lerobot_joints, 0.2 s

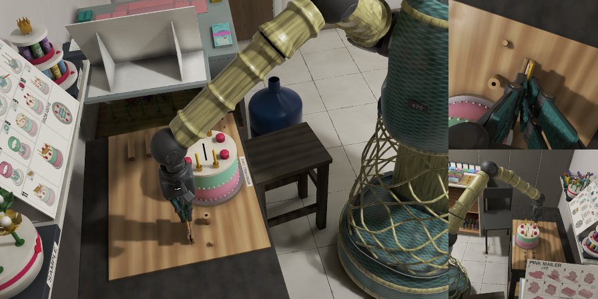R joints 132 -12 -26 87 33 -55 100, 840 -326 102, 1 0 -100, 76 -65 0, 4. Torso joints 523. Camera 1337 366 1104, -50 -52 -69, -64 76 -11
{"j1.pos": 131.9, "j2.pos": -11.5, "j3.pos": -26.0, "j4.pos": 86.6, "j5.pos": 33.0, "j6.pos": -54.9, "j7.pos": 100.0, "grip.pos": 3, "t1.pos": 523.2}

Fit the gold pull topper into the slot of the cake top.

{"j1.pos": 134.5, "j2.pos": -12.0, "j3.pos": -26.8, "j4.pos": 85.5, "j5.pos": 31.8, "j6.pos": -58.7, "j7.pos": 100.9, "grip.pos": 0, "t1.pos": 523.2}
